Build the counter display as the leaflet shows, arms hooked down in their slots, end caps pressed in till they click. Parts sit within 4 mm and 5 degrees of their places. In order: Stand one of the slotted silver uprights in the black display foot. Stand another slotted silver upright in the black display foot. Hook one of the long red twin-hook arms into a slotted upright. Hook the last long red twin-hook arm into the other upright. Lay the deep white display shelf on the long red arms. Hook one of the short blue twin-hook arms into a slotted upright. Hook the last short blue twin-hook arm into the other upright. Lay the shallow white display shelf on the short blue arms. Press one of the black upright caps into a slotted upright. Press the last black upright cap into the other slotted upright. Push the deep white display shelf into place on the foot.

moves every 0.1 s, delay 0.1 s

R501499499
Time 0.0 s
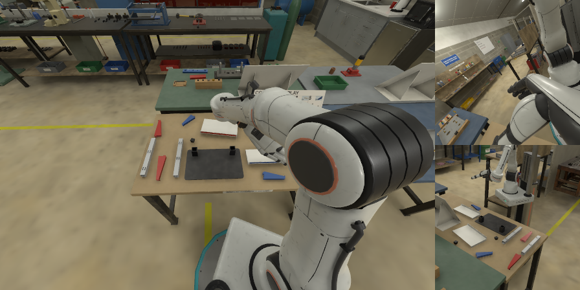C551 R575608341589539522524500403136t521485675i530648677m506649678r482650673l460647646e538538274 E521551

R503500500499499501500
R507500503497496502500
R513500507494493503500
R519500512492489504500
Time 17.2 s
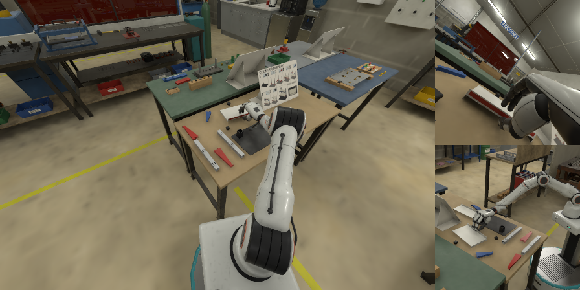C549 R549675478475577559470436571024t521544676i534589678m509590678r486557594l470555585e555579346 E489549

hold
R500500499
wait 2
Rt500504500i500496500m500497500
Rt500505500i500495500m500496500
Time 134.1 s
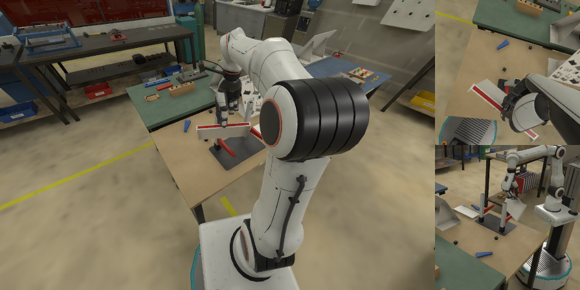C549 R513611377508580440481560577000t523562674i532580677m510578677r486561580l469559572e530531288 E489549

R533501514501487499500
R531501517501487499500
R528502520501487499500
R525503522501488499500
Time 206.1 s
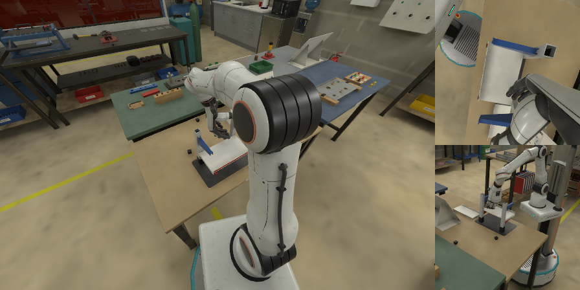C549 R521629396583554514446584502109t522503678i530632679m506634678r482636673l460637651e521534300 E489549

R499497520505511513500t500495499
R502497520505511513500
R505498520505512513500
R507499520505512512500
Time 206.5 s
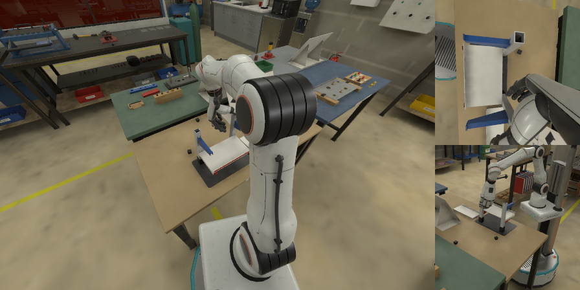C549 R521629404573568504433572518115t521498677i530635678m506635678r482636673l460637651e523536305 E489549

R510501519505512512500
R513503519506511513500
R516506518506511513500
R518509517506511512500
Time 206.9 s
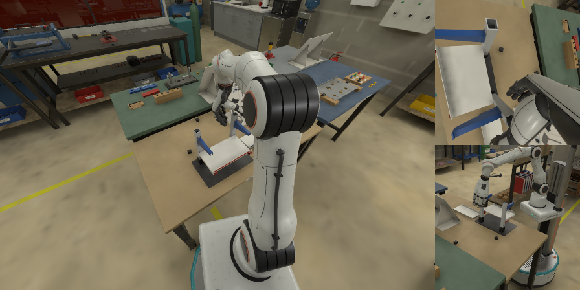C549 R525631413559580497426556536116t521498677i530635678m506635678r482636673l460637651e527537308 E489549

R520512518506511512500
R523514518506512513500
R526517516506512513500
R529521515506511513500
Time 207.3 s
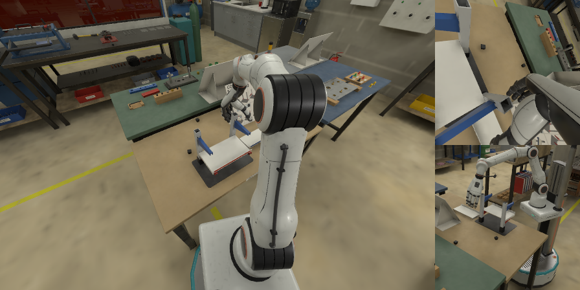C549 R533638421543590494425539553116t521498677i530635678m506635678r482636673l460637651e533539312 E489549

R533525513505511513500
R536528512505512513500
R539531510504512512500
R540534508504511511500
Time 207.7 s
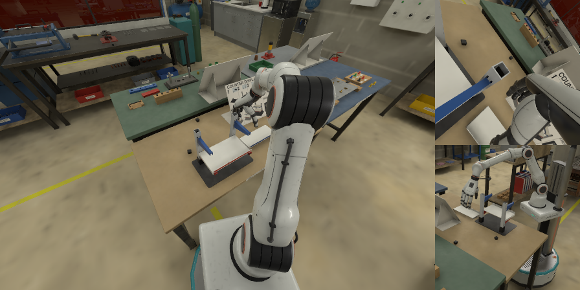C549 R547650427524597494430522568116t521498677i530635678m506635678r482636673l460637651e541543317 E489549

R541535507504511511500
R541536507504511511500
R537532506503510509500
R532528504503508507500
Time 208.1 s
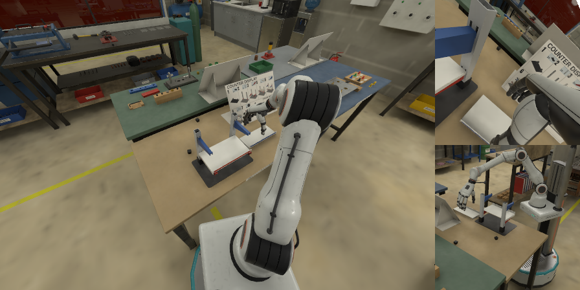C549 R563665430507600495439508579116t521498677i530635678m506635678r482636673l460637651e552550325 E489549

R523520502503506505500
R515514500502504503500
R507506499
hold
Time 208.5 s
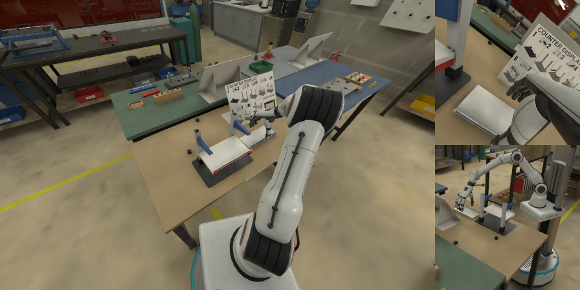C549 R570672431501600497444503583116t521498677i530635678m506635678r482636673l460637651e557554327 E489549

hold
R499499499
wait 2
R499499499
R498499499
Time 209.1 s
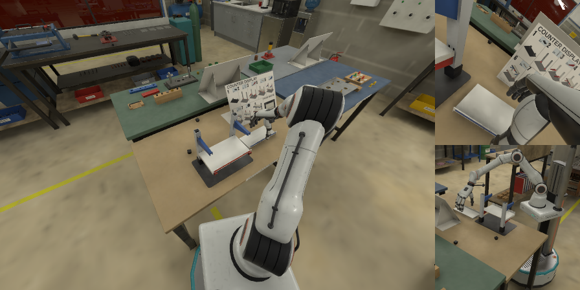C549 R570672431501600498444503583116t521498677i530635678m506635678r482636673l460637651e557554327 E489549

hold
hold
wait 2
R500501500
R500503501500501500500
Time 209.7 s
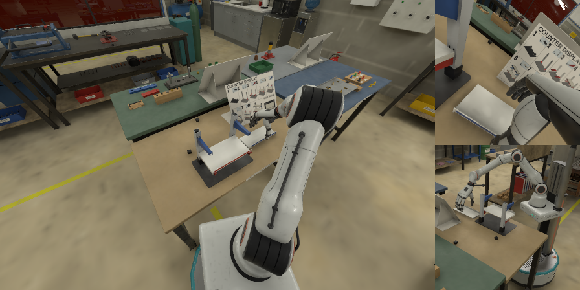C549 R570672431501600498444503583116t521498677i530635678m506635678r482636673l460637651e557554327 E489549

R500504501
R499504500
R499504500501500500500
R500505499
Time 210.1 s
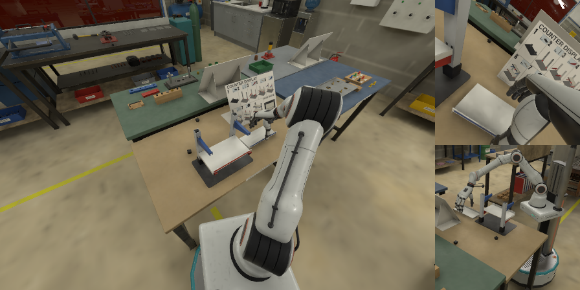C549 R569674432501600498445503583116t521498677i530635678m506635678r482636673l460637651e557555328 E489549

R500505499
R500505499
R500504499
R500504499
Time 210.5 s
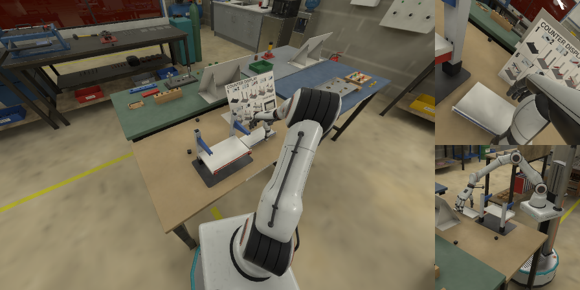C549 R570677432501600498445502583116t521498677i530635678m506635678r482636673l460637651e557556329 E489549

R499505499
R499505499
R500505499
R500505499
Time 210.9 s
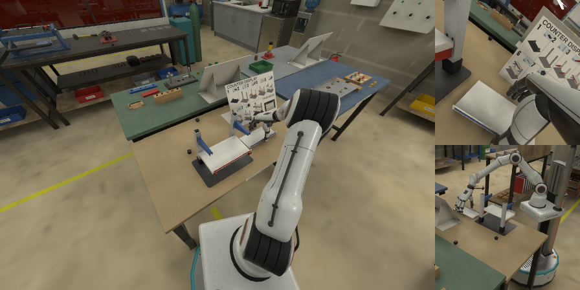C549 R569679432501600498445502583116t521498677i530635678m506635678r482636673l460637651e558557330 E489549

R500505499
R499504499
R499503499
R500502499
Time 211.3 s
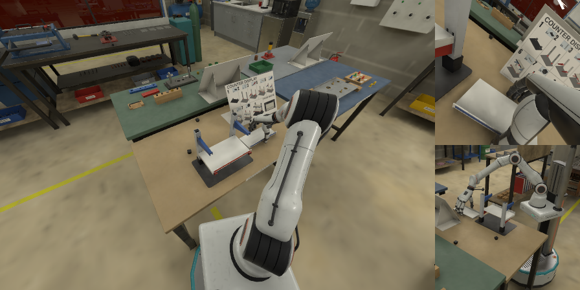C549 R569682432501600498445502583116t521498677i530635678m506635678r482636673l460637651e558558331 E489549

R500502499
R500503499
R500499499
hold
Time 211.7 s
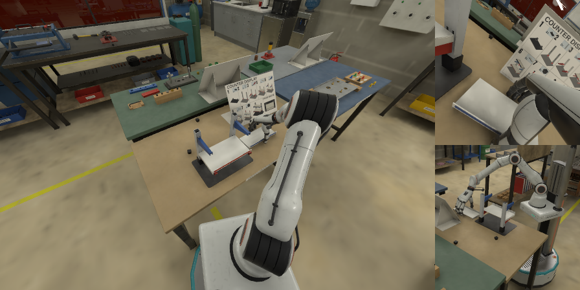C549 R570682432501600499445502583115t521498677i530635678m506635678r482636673l460637651e558558331 E489549

hold
R499499499
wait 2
Rt500501500i500499500m500499500r500499500l500499500
Rt500507500i500493500m500493500r500493500l500494502
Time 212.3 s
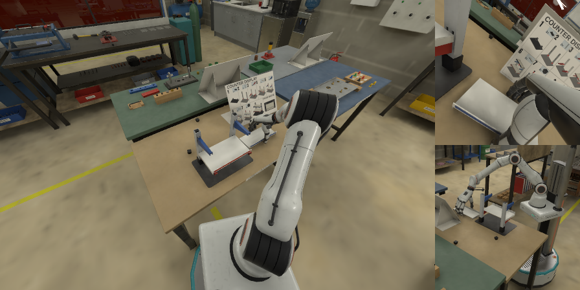C549 R569682432501600498445502583115t521498677i530635678m506635678r482636673l461637651e558558331 E489549

Rt500512500i500488500m500488500r500488500l500493503
Rt500512500i500488500m500488500r500488500l500493503
Rt500504500i500499500m499500500r500496500
Rt501517501i500494501m500499500r500498500
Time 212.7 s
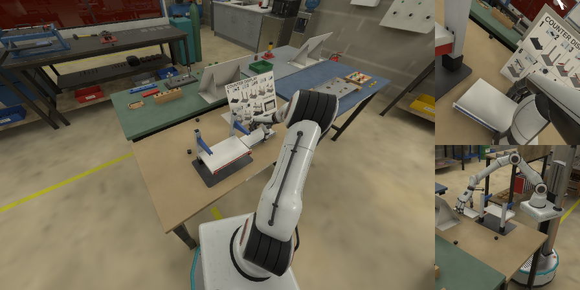C549 R569682432501600498445502583099t521505676i530625678m506626678r482625673l461628655e558558331 E489549

Rt501533499i499486501m500496500r500496500
Rt502539497i499481500m500492500r500495500
Rm500491499r500494500
Rt501538496i500478499m500488499l500497500
hold
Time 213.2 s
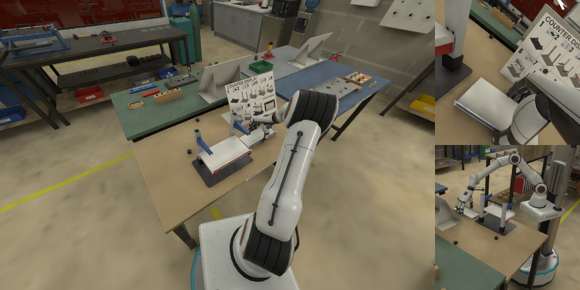C549 R569682432501600498444502583095t522509677i529626679m505626678r482626672l461627655e558558331 E489549

Rt501538495
hold
hold
R500498499
R500496499
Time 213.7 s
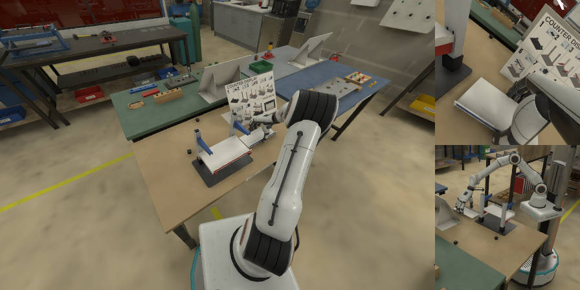C549 R569682432501600498445502583095t522509677i530625678m505626678r482626672l461625655e558558331 E489549

R500491498
R500483498t500537496m501492499r501493500
R501474495i500479499m500495500r500495500l501495501
R503464491499500501500t499525497i500483499m500498500r500496500
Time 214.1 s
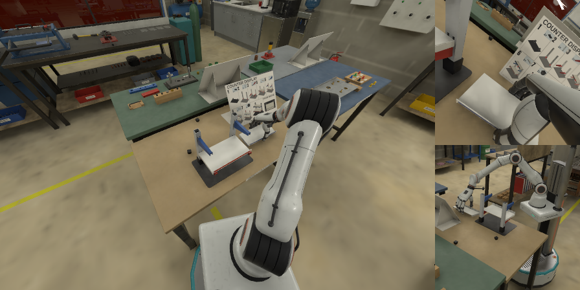C549 R570676431501600498445502583083t522514677i530622678m506615677r482622673l461626654e557555328 E489549

R506455486499501502500t498517499i500488500m500501501r500497500
R507451482499501502500t498511499i500492500m500505500r500498500
R508448478498501502500t498508499i500494500m500504500r500499500l500497501
R507447477498501502500t498507499i500496500m500503500
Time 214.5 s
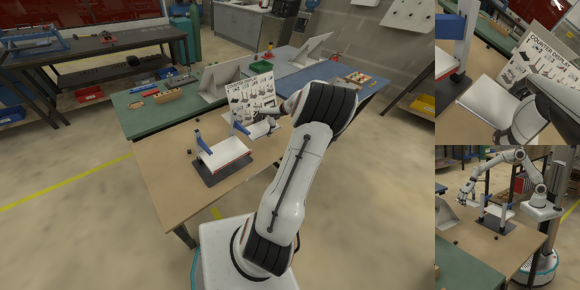C549 R572657424499600497446501584087t521511677i530621678m506618677r482622673l461625655e555546318 E489549

R505447476498502502500t499507500
R504447474498502502500i500497500
R500448474498502501500
R496450474t500509500l500499500
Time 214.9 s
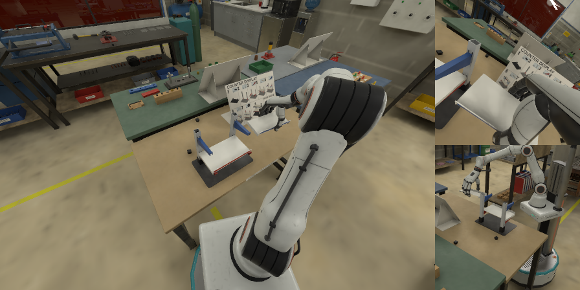C549 R574635413496600497448501586089t521510676i530621678m506619678r482622673l461624655e551537304 E489549

R486454473497500500500t500512500i500495500m500499500
R477460472497500499500l500498500
R467469472497499498500
R459476472497497497500l500497501
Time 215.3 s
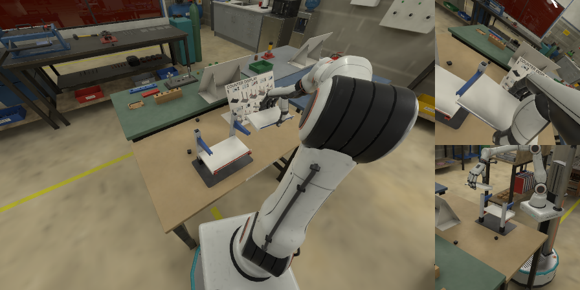C549 R565619402498600495449504586088t521511677i530621677m506618678r482622673l460624654e542531290 E489549

R454483472497496496500t500510500
R451488472497497496500
R450491472497498497500l500499500
R450494472498498498500
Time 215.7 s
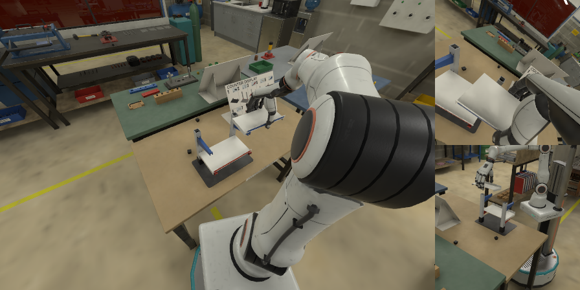C549 R545614390505600491446510583088t521511677i530621677m506618678r482622673l460624655e534529274 E489549

R451497473499498498500m500501500
R450499475499498499500t500509500l500498501
R451503480498499500500
R456507485499499500500
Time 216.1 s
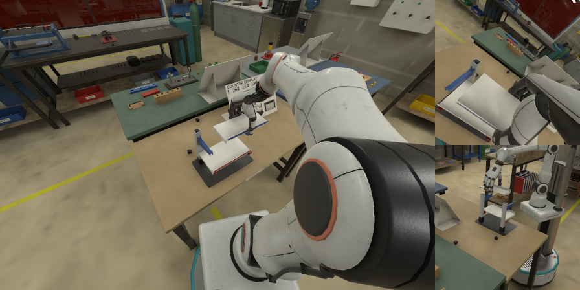C549 R524615380508599490444513582088t521510677i530621677m506619678r482622673l460624655e532529261 E489549

R464509490t500511500m500499500l501499500
R473509495500499501500l501500500
R484508500
R492506503t499510500l500499500
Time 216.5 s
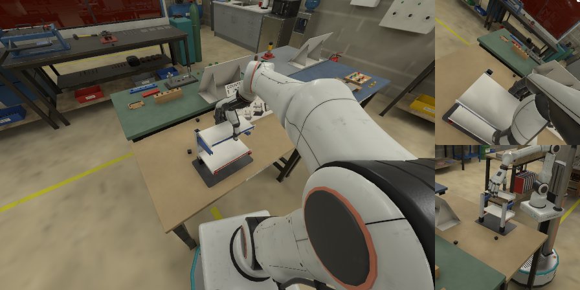C549 R512620378509599490443513581087t522511677i530621677m506618678r482622673l461625655e533529260 E489549

hold
R500499500500500501500
hold
hold
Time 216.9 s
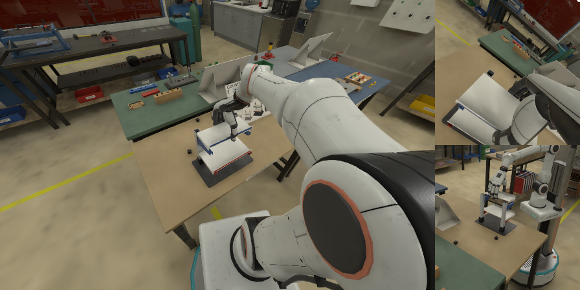C549 R511621378508599490443513581087t522511677i530621677m506618678r482622673l461625655e533529261 E489549

R501498500
hold
R501498500
R502498500
hold
R501498500
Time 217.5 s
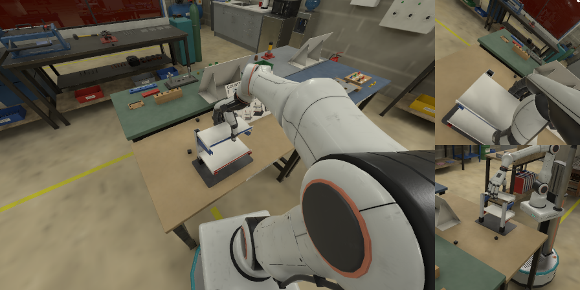C549 R511621378508599490443513581087t522511677i530621677m506618678r482622673l461625655e533529261 E489549

hold
hold
R500499499500500499500
R500501499499500497500
R500503500499500495500
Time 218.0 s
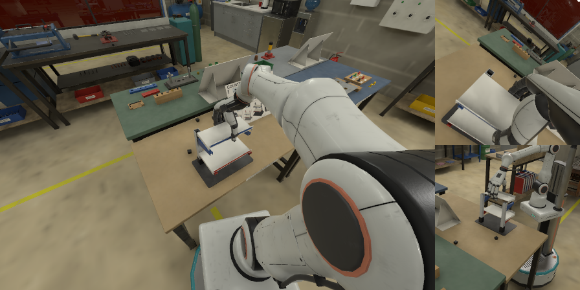C549 R511621378510599489444515581087t522511677i530621677m506618678r482622673l461625655e533529261 E489549

R500503500500500494500t499509500r501499500l499498501
R499503500500499495500
R499503501
R498503502t500510500l500499500
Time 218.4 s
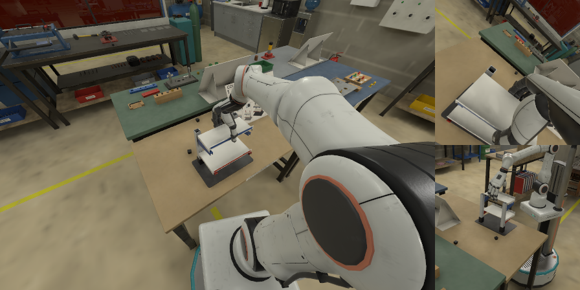C549 R511624379516598488444519581088t521511677i530621677m506618678r483622673l460624655e534529263 E489549

R499502502500500500500
R499502501
R499503501
R499504501
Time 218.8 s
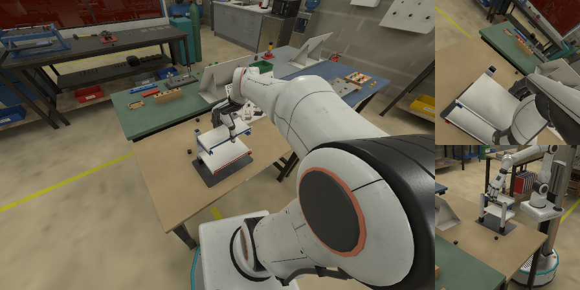C549 R510625379517598488444519581087t522511677i530621677m506618678r483622673l460624655e534529264 E489549

R500504501501500501500
R500503501
R500503500
R500503500501500500500
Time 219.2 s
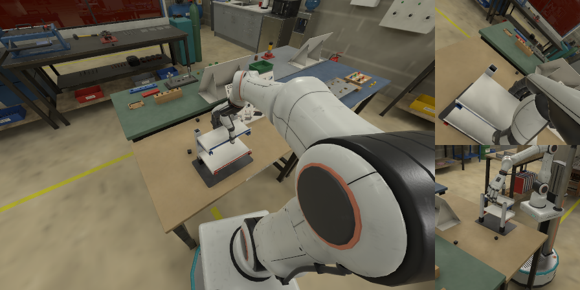C549 R510628380516598489444518581087t522511677i530621677m506618678r483622673l460624655e533529265 E489549

R500503500502500501500
R500502500
R501502499501500501500
R501501499
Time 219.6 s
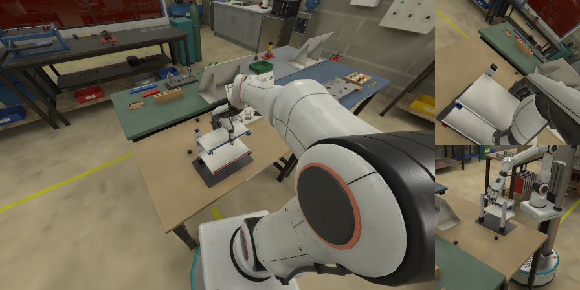C549 R510630380515598491444516581087t522511677i530621677m506618678r483622673l460624655e533529265 E489549

hold
hold
R500498500
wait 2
Rt499510500r499499500l501499500
R501500499t499508500i500495501
Rt500503500i500498500r500499500
Rt500499500i500500499r501500500l499500500
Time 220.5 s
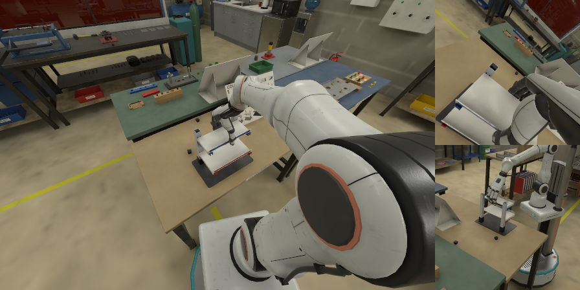C549 R510630380514599491444516581089t522510677i530622677m506618678r483623673l461625655e534529265 E489549

Rt500499500i500501500m500502500r501502500l500499501
Rt500498500i500502500m500503500r500503500l499503500
Rt500498500i500502500m500503500r500503500l499505499
Rt500495500i500505500m500506500r500505500l500503499
Rt500490500i500510500m500512500r500510500l501507498
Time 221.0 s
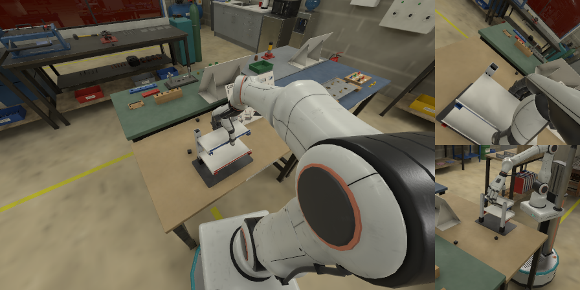C549 R510630380514599491444516581096t522507677i530626677m506623678r483627673l460629654e534529265 E489549

Rt500490500i500510501m500513501r499509500l501507497
Rm500508500
Rt500498500
Rl500502500
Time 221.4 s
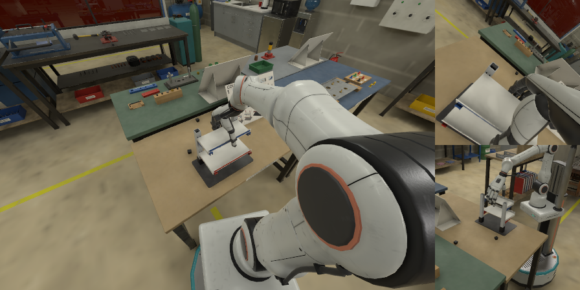C549 R510630380514599491444516581117t522497677i530636678m506635678r482635673l461636651e534529265 E489549

hold
hold
R500496500
R499491500
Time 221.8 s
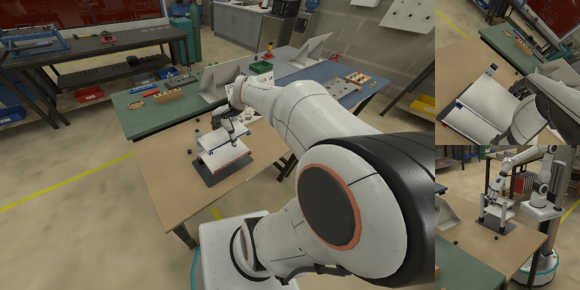C549 R510630380514599491444516581117t522497677i530636678m506635678r482635673l461636652e534529265 E489549

R499484500
R500478500
R499473500
R498472501
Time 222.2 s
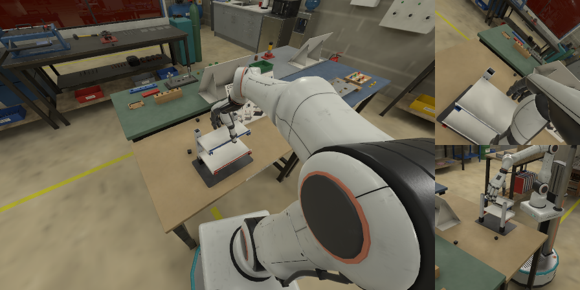C549 R509621380514599491444515581117t522497677i530636678m506635678r482636673l461636652e534529262 E489549

R498474501
R498476501
R498480501
R498484501
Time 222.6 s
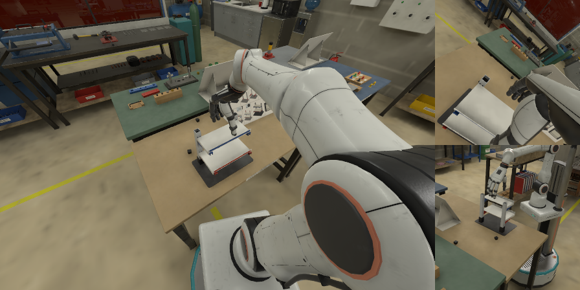C549 R508610381514599491444515581117t522497677i530636678m506635678r482636673l461636652e534529261 E489549

R499489501
R500493500
R500496500
hold
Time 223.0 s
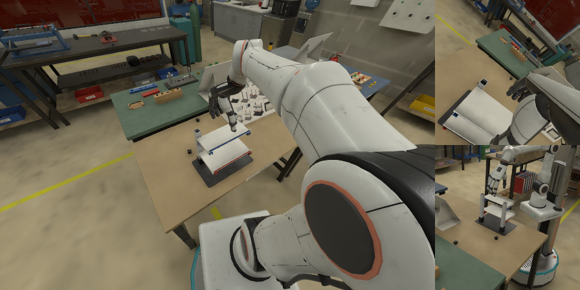C549 R508607381514599491444516581117t522497677i530636678m506635678r482636673l461636652e534529262 E489549

hold
hold
B502497500
B509489500
B518477500
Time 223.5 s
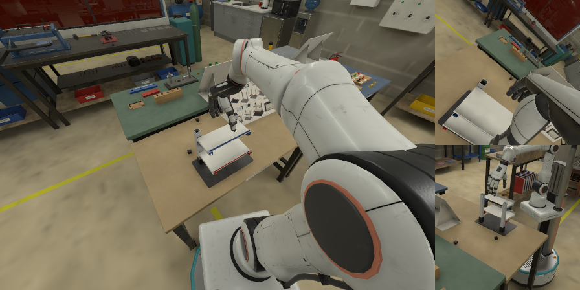C549 R508607382515599491444516581117t522497677i530636678m506635678r482636673l461636652e536529263 E489549

B526466500
B532458500
B535455500
B535456500
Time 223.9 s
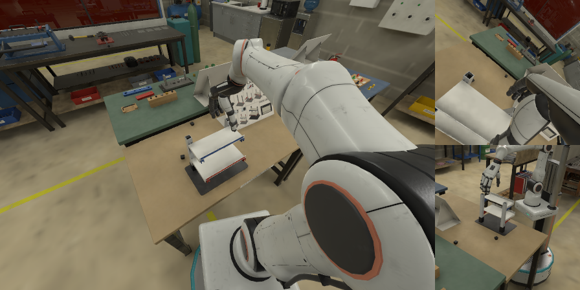C549 R515610384515599491445516582117t522497677i530636678m506635678r482636673l461636652e543532266 E489549

B531460500
B526466500
B517477499
B508489499
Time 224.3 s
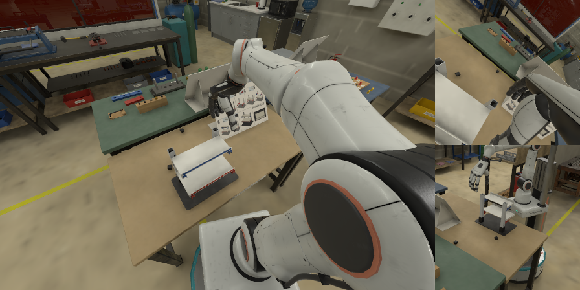C549 R508606384514599491443516580117t522497677i530636678m506635678r482636673l461636652e537528265 E489549

hold
hold
hold
hold
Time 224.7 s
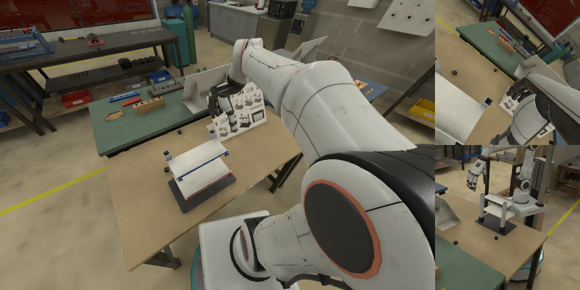C550 R506609377514599491443516581117t522497677i530636678m506635678r482636673l461636652e533531257 E489549

R501500500
hold
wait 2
Rt500498500i498503500m500486498r500494500l499500500
Rt500493500i495507500m500456483r500465493l501481505
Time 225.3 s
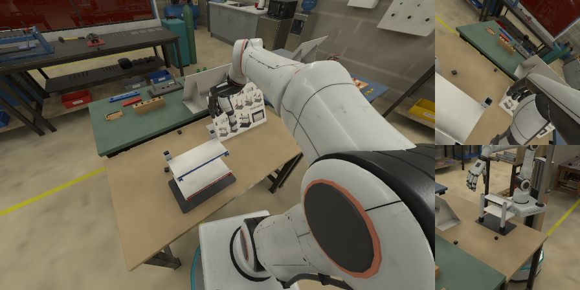C550 R506609377514599491443516581116t522497677i530636678m506634678r482635673l461636652e533531257 E489549

Rt500490499i493510499m502434451r502433465l507440495
Rt500490498i494508498m503451441r504434432l510424459
Rm502477456r503464440l505450431
Rr501492463l500488446
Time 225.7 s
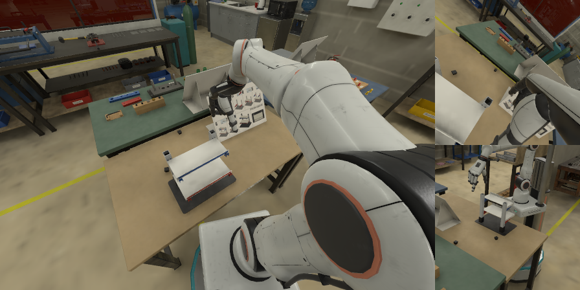C550 R506609377515599491443516581099t522486676i522648677m508565620r485558617l470557626e533531257 E489549

Rm501498490r500500487l499503475
Rr500501495
R500500501501500499500t500510501i500496501m500500496r500501498l501500496
R500502504503499497500t500515502i500491502
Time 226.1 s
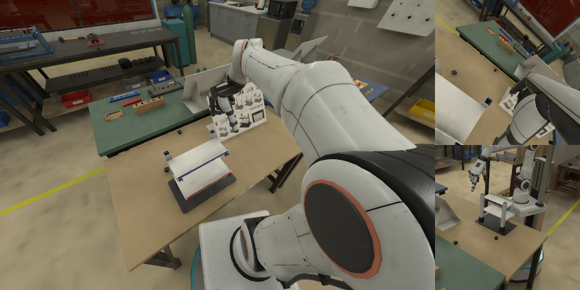C550 R506609377515599491443516581099t521485675i522648676m509562606r486557595l469556586e533531257 E489549

R500505509506498494500t500516501i500489501r500500499
R498508517511496491500t500513500i500487500
R495510525515494488500t500511500i500489500
R490512530519491486500t500512500i500488500
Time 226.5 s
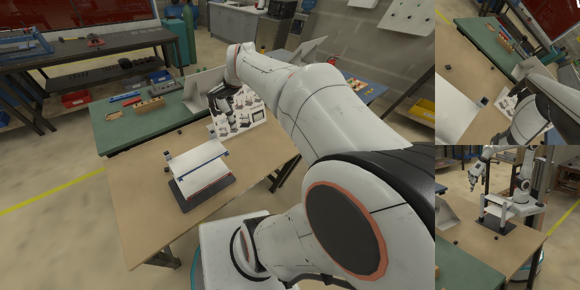C550 R506612384525597503441512580070t522505677i522632678m508562605r486557594l470556585e534531258 E489549

R484512534523488486500t500513500i500487500
R477511534523485487500t500510499i500488500
R471511533522482489500t500508495i500488494
R464512529521478491500t500508489i500488486
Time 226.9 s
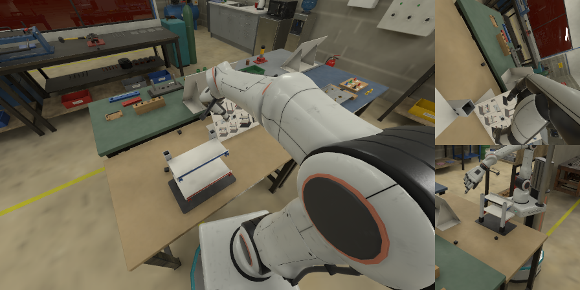C550 R499616400540584537429503570048t522520676i522615678m508562605r486557594l470556585e533530264 E489549

R458512522519476494500t501509483i502488480
R454511515515475496500t500504491i502490486
R454510510512474497500t501504490i501497494
R458509505510476498500t501508494i500497499
